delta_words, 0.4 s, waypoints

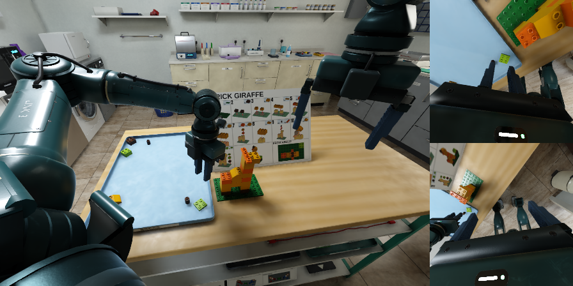R 218 167 265, 0 100 0, 84 0 -54, 110. L -36 364 345, -8 99 -8, 70 0 -71, 28. Base. Camera 483, 0 59 81, 100 0 0

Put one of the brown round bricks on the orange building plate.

R right 0 L left 57 down 58 near 21 tipnear 12 ccw 19 tipleft 9 B500500500
